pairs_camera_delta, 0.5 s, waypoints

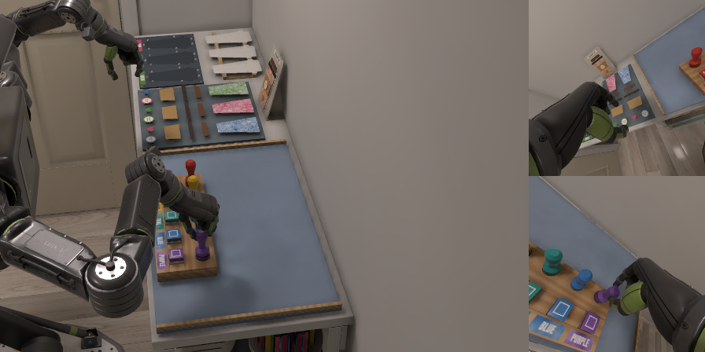R -137 124 1662, 1 79 62, 98 -12 13, 10, tips 15 28 124, 16 62 126, 7 45 63, -10 43 56, -22 42 51. L -361 -267 1964, -1 79 61, -95 18 -24, 27, tips 15 -18 124, 15 -76 126, 6 -44 74, -10 -40 66, -22 -39 59. Base. Camera 2046, 1 -78 -62

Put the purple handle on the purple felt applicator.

R: position x=+0 y=+4 z=+4 grip=-10 thumb thumb_x=+1 thumb_y=+3 thumb_z=-1 index index_x=+1 index_y=-4 index_z=-1 middle middle_x=+0 middle_y=+0 middle_z=+0 ring ring_x=+0 ring_y=+0 ring_z=+1 little little_x=+0 little_y=+0 little_z=+0 | L: position x=+0 y=+0 z=+0 grip=-1 thumb thumb_x=+0 thumb_y=+0 thumb_z=+0 index index_x=+0 index_y=+1 index_z=+0 middle middle_x=+0 middle_y=+0 middle_z=+0 ring ring_x=+0 ring_y=+0 ring_z=+0 little little_x=+1 little_y=+0 little_z=+0 | base forward=+0 left=+0 turn_left=+0.0
